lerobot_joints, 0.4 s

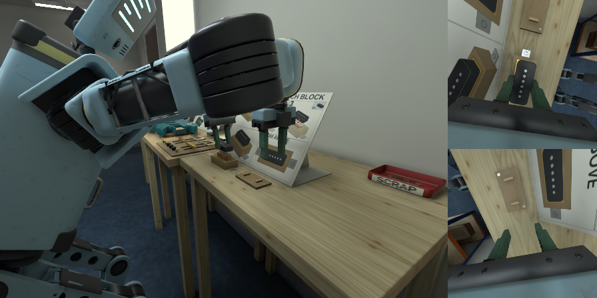R joints -25 110 63 107 102 -92 134, 469 -403 113, 1 0 -100, 99 -16 1, 51. L joints 132 -5 -97 70 -71 73 -26, 499 -149 81, -4 -25 -97, -99 16 0, 35. Torso joints 354. Base. Camera 23 -746 285, 60 75 -28, 78 -63 -3
{"right_j1.pos": -25.1, "right_j2.pos": 110.5, "right_j3.pos": 63.4, "right_j4.pos": 107.0, "right_j5.pos": 102.0, "right_j6.pos": -91.7, "right_j7.pos": 134.3, "right_grip.pos": 46, "left_j1.pos": 132.0, "left_j2.pos": -5.4, "left_j3.pos": -96.9, "left_j4.pos": 70.1, "left_j5.pos": -70.7, "left_j6.pos": 73.3, "left_j7.pos": -25.9, "left_grip.pos": 32, "t1.pos": 354.0, "forward.pos": 0.0, "left.pos": 0.0, "turn_left.pos": 0.0}

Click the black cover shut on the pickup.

{"right_j1.pos": -25.1, "right_j2.pos": 110.9, "right_j3.pos": 63.3, "right_j4.pos": 106.7, "right_j5.pos": 101.9, "right_j6.pos": -92.0, "right_j7.pos": 134.2, "right_grip.pos": 46, "left_j1.pos": 131.3, "left_j2.pos": -5.3, "left_j3.pos": -97.4, "left_j4.pos": 70.4, "left_j5.pos": -71.3, "left_j6.pos": 72.4, "left_j7.pos": -25.7, "left_grip.pos": 0, "t1.pos": 354.1, "forward.pos": 0.0, "left.pos": 0.0, "turn_left.pos": 0.0}
